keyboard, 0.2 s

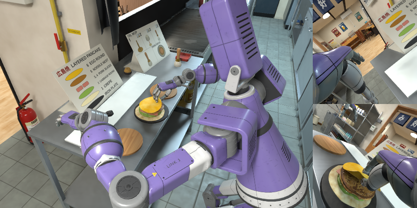R 24 748 1022, -40 91 -12, -87 -42 -25, 0, tips 16 43 122, 21 56 124, 4 57 124, -12 54 122. L -323 634 655, -28 94 19, 78 34 -53, 96, tips 15 12 123, 21 -106 124, 4 -106 125, -13 -107 122. Base. Camera 824, 1 60 80, 100 -2 0

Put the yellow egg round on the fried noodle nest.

R> d1 w1 thumb -1 -3 1 index 0 1 1
